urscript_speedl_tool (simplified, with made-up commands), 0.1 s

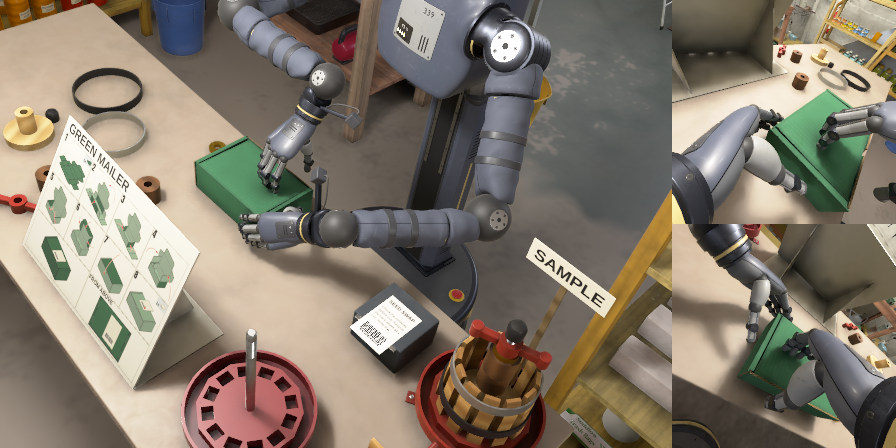R 6 1050 1120, 3 100 3, -73 4 -68, 79, tips 15 -1 124, 21 94 125, 4 94 125, -12 94 122, -28 95 107. L -28 1081 1031, -12 62 78, 97 -10 23, 96, tips 15 12 123, 21 -106 124, 4 -106 125, -13 -107 122, -27 -103 103. Base. Camera 1140, 7 73 68, 100 -10 0

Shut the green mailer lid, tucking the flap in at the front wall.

right: speedl(in_tool([-0.042, 0.011, -0.130, 0.00, -0.01, -0.26]), a=5)
right: rq_move(96)
right: set_thumb([0.000, 0.070, 0.000])
right: set_index([0.000, -0.080, 0.000])
right: set_middle([0.000, -0.070, -0.010])
right: set_ring([0.000, -0.080, 0.000])
right: set_little([0.000, -0.020, 0.010])
left: speedl(in_tool([-0.025, -0.003, -0.129, 0.07, 0.01, -0.05]), a=5)
left: rq_move(5)
left: set_thumb([0.000, -0.091, 0.020])
left: set_index([0.001, 0.082, 0.017])
left: set_middle([-0.001, 0.040, 0.000])
left: set_ring([0.000, 0.042, 0.001])
left: set_little([0.004, 0.049, 0.024])
set_base([0.000, 0.000, 0.00])
